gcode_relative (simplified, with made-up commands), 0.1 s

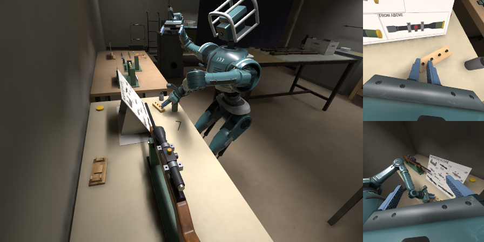R 343 -219 472, 46 81 -36, 85 -52 -8, 110. L 429 -56 51, 64 -30 -70, -42 -91 0, 18. Base. Camera 699 972 629, -31 -77 -55, -94 33 7

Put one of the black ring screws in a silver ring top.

T2 G91 G1 X2.4 Y-0.3 Z-2.8
